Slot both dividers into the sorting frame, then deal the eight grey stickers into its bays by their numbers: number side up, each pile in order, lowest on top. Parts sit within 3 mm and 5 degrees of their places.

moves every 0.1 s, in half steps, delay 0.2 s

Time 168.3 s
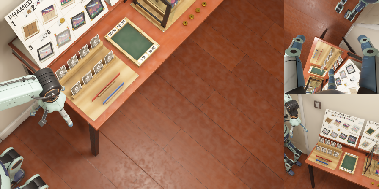C569 R456847359501600500429500570142t500418647i571541647m429541647e385756315

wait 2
B500497502
B501495505
B501492508
B501489511
B501487513
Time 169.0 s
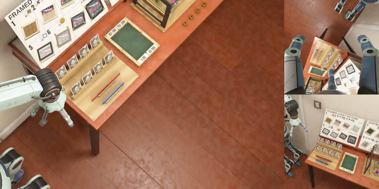C569 R457847359501600500428501569142t500418647i571541647m429541647e387756314

B502485515
B502482517
B502480519
B503477522
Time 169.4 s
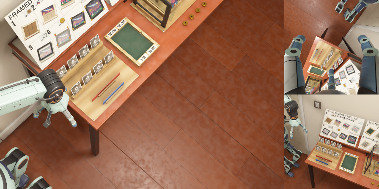C569 R459847358501600500425501566142t500418647i571541647m429541647e392756311

B503475524
B503474526
B503472528
B504470530
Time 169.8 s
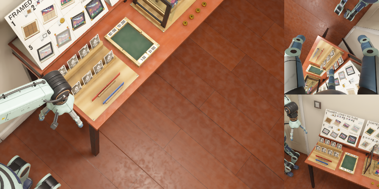C569 R465847357501600500420501560142t500418647i571541647m429541647e400756305

B504468531
B504466532
B505465534
B505464535
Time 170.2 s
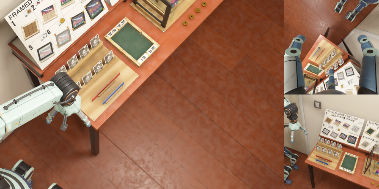C569 R472846356501600500415501552142t500418647i571541647m429541647e412756298

B505463536
B505462537
B505461538
B505461539
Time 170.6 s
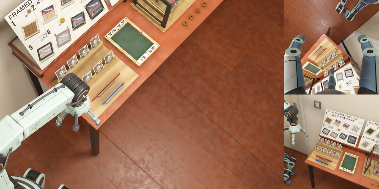C569 R480846356501600500409501542142t500418647i571541647m429541647e426756292

B505461539
B506460539
B506459539
B505459539
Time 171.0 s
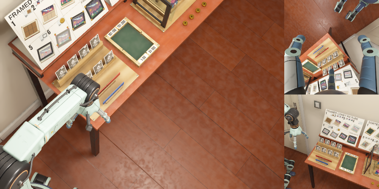C569 R487846357501600501405501533142t500418647i571541647m429541647e442756287

B505460539
B505461539
B505462538
B505462538
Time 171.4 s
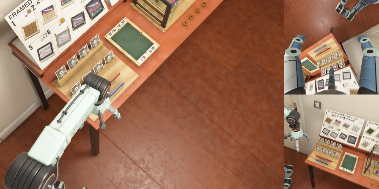C569 R496846359501600501402501520142t500418647i571541647m429541647e459756284

B505462537
B505463535
B505464534
B505466533
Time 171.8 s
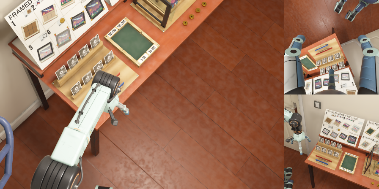C569 R503846361501600501401501510142t500418647i571541647m429541647e475756283

B504468532
B504469530
B503471528
B503473527
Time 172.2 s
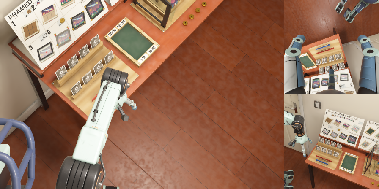C569 R509846364501600501400501501142t500418647i571541647m429541647e489756284

B503475525
B503477522
B503480520
B502482518
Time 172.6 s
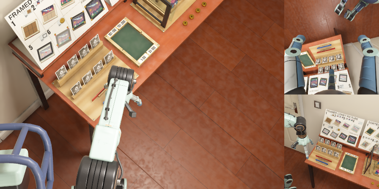C569 R513847367500600501400501493142t500418647i571541647m429541647e500756285

B502484516
B501486513
B501489510
B501492508
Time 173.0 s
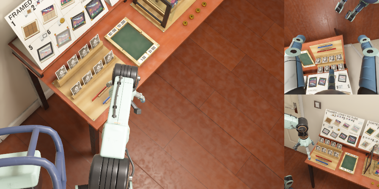C569 R517847369500600501401500488142t500418647i571541647m429541647e506756287

B501494506
hold
B500499501
B501497502
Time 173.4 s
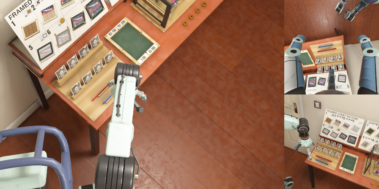C569 R517847370500600501401500487142t500418647i571541647m429541647e509756287

B502494505
B504491507
B505487510
B507484512
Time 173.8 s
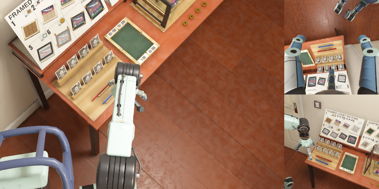C569 R518846371500600501401501485142t500418647i571541647m429541647e511756288

B508481515
B509479517
B510476519
B511473521
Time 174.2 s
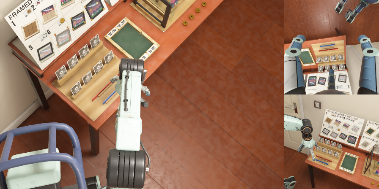C569 R522846376500600501402501481142t500418647i571541647m429541647e518756293

B512471522
B514469524
B515467525
B515466527
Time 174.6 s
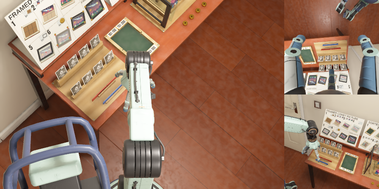C569 R527846383500600501403501475142t500418647i571541647m429541647e529756300

B515464528
B516463529
B517461530
B517462530
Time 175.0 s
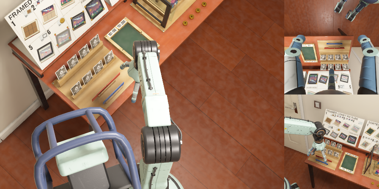C569 R533846394500600501406501466142t500418647i571541647m429541647e541756311

B517462531
B517461531
B517461530
B517462530
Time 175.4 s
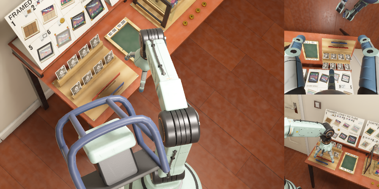C569 R538846405500600501409501458142t500418647i571541647m429541647e554756323

B517462530
B516463529
B515464528
B514466526
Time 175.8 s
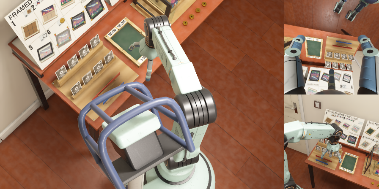C569 R542847416500600501413501450142t500418647i571541647m429541647e566756337

B514467525
B513470524
B512472523
B511475520
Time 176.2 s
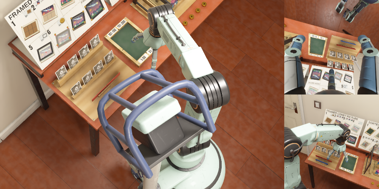C569 R545847427500600501417501444142t500418647i571541647m429541647e574756349

B510477517
B509480515
B507483514
B506486512
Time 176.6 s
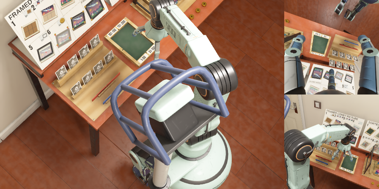C569 R546847434500600501421500439142t500418647i571541647m429541647e580756358

B504488509
B503492506
B502495503
hold
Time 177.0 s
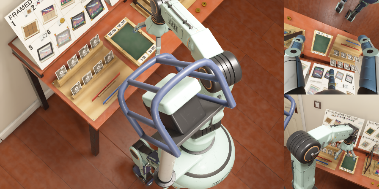C569 R547847438500600501422500437142t500418647i571541647m429541647e583756363

hold
hold
R485516486500516500500t500508500i493496500m507496500
R471534474500532500500t500512500i490494500m510494500
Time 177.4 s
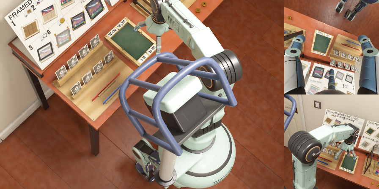C569 R547846438500600501423500437142t500418647i571541647m429541647e583756364

R460546463500544500500t500511500i490495500m510495500
R453552458500550500500t500508499i491495499m509495499
R452556456500552500500t500506500i491495500m509495500
R452556456498552501500t500505500i491494500m509494500
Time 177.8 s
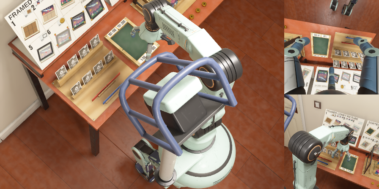C569 R537857430501600501406501467116t500433647i557533647m443533647e582756365

R450556457500552503500t500506500i490494500m510494500
R449558458501552502500t500507500i490494500m510494500
R446562458500552500500t500508500i490494500m510494500
R444566459498552501500t500508500i490494500m510494500
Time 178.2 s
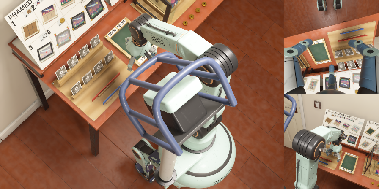C569 R526870421501600501400500505093t500441647i545526647m455526647e578758369

R440570460500552503500t500508500i490494500m510494500
R438572464500548503500t500508500i489494500m511494500
R439574468500544503500t500508500i489494500m511494500
R437576472498542501500t500512500i489494500m511494500
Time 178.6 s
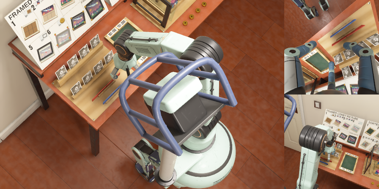C569 R513885412500600501409500541067t500451647i533519647m467519647e567761377

R438576477500536500500t500512500i489494500m511494500
R444570482501530502500t500512500i489494500m511494500
R458552487500522503500t500512500i495497500m505497500
R474532495500512503500t500513500i495497500m505497500
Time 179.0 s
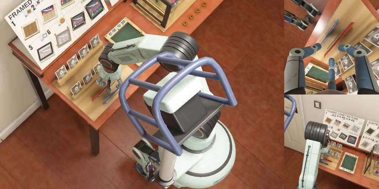C569 R502899408501600501421500561041t500464647i521513647m479513647e551769383

R489516498t500513500i496498500m504498500
Rt500503499i495497498m505497498
Rt500510495i485491492m515491492
Rt500504499i496497498m504497498
